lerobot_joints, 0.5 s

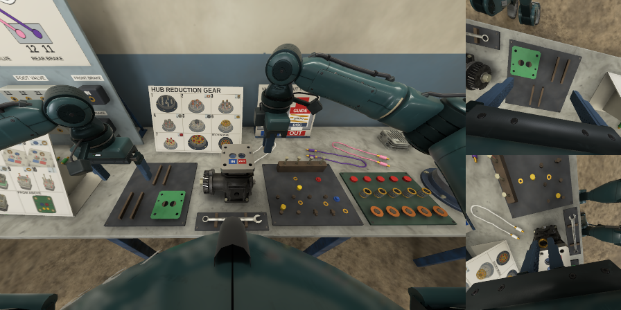R joints 88 30 -77 102 91 -103 -19, 441 -99 1021, 0 0 -100, -100 0 0, 17. L joints 84 71 -80 123 90 -94 51, 371 296 974, 0 0 -100, 0 100 0, 110. Torso joints 394. Base. Head 0 46. Camera 110 0 1323, 70 0 -72, 0 -100 0
{"right_j1.pos": 88.1, "right_j2.pos": 30.4, "right_j3.pos": -76.6, "right_j4.pos": 101.5, "right_j5.pos": 91.0, "right_j6.pos": -102.8, "right_j7.pos": -19.0, "right_grip.pos": 15, "left_j1.pos": 83.6, "left_j2.pos": 71.2, "left_j3.pos": -80.2, "left_j4.pos": 122.7, "left_j5.pos": 90.1, "left_j6.pos": -94.4, "left_j7.pos": 51.1, "left_grip.pos": 100, "t1.pos": 394.1, "forward.pos": 0.0, "left.pos": 0.0, "turn_left.pos": 0.0, "pan.pos": -0.1, "tilt.pos": 45.8}

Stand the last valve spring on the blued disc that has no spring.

{"right_j1.pos": 89.7, "right_j2.pos": 19.2, "right_j3.pos": -82.7, "right_j4.pos": 94.4, "right_j5.pos": 90.4, "right_j6.pos": -97.2, "right_j7.pos": -15.0, "right_grip.pos": 13, "left_j1.pos": 83.7, "left_j2.pos": 71.2, "left_j3.pos": -80.1, "left_j4.pos": 122.7, "left_j5.pos": 90.2, "left_j6.pos": -94.4, "left_j7.pos": 51.2, "left_grip.pos": 100, "t1.pos": 394.1, "forward.pos": -0.1, "left.pos": 0.0, "turn_left.pos": 0.0, "pan.pos": -0.2, "tilt.pos": 45.7}
